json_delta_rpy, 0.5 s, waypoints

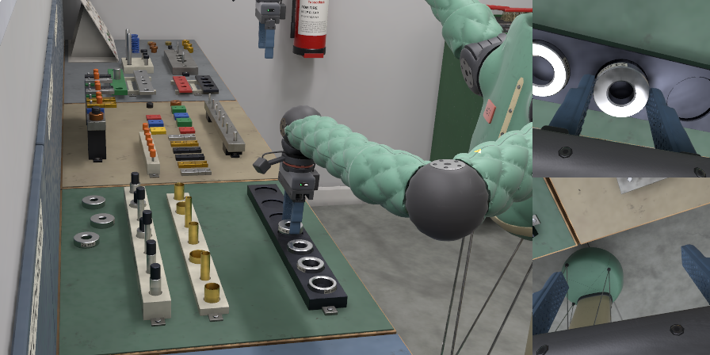R 622 -401 305, 0 0 -100, 0 -100 0, 110. L 627 107 48, 5 1 -100, 9 -100 0, 51. Base. Camera 922 1613 737, -15 -92 -36, -99 14 5

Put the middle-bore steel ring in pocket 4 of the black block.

{"right": {"position": {"x": 0.2, "y": -0.1, "z": -0.1}, "rotation": {"roll": -0.1, "pitch": 0.0, "yaw": 0.0}}, "left": {"position": {"x": -0.2, "y": -0.5, "z": -8.7}, "grip": 0.37}}
